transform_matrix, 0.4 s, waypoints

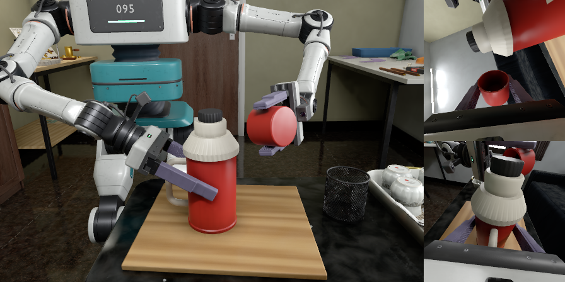R 506 214 107, 9 87 -49, 99 -10 0, 99. L 569 307 232, 86 -51 4, 13 13 -98, 70. Base. Camera 1090 196 391, -95 3 -32, 4 100 -2
right matrix: 0.047 0.995 0.089 0.506 0.485 -0.101 0.868 0.214 0.873 0.002 -0.488 0.107; gripper: 0.099
left matrix: -0.499 0.126 0.858 0.569 -0.850 0.126 -0.512 0.307 -0.172 -0.984 0.044 0.232; gripper: 0.070
base: 0.000 0.000 0.000

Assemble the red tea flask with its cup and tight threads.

right matrix: 0.048 0.995 0.089 0.505 0.483 -0.101 0.870 0.214 0.874 0.002 -0.485 0.107; gripper: 0.089
left matrix: -0.352 0.595 0.722 0.550 -0.612 0.438 -0.659 0.265 -0.709 -0.674 0.210 0.281; gripper: 0.060
